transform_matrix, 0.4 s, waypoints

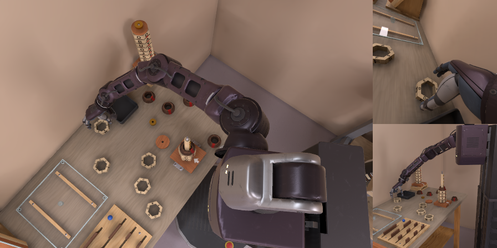R 575 -248 49, -6 18 -98, 95 32 0, 72, tips 13 -3 104, 20 82 106, 5 81 105, -8 34 55, -18 33 50. Base. Camera 175 46 1083, 4 -31 -95, -99 -13 0
matrix: -0.317 0.946 -0.062 0.575 0.929 0.323 0.180 -0.248 0.190 -0.001 -0.982 0.049; gripper: 0.072; thumb: 0.013 -0.003 0.104; index: 0.020 0.082 0.106; middle: 0.005 0.081 0.105; ring: -0.008 0.034 0.055; little: -0.018 0.033 0.050
base: 0.000 0.000 0.000

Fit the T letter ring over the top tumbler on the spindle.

matrix: -0.321 0.945 -0.063 0.576 0.928 0.327 0.179 -0.248 0.190 -0.001 -0.982 0.035; gripper: 0.070; thumb: 0.013 -0.001 0.104; index: 0.020 0.080 0.105; middle: 0.005 0.079 0.105; little: -0.018 0.032 0.049
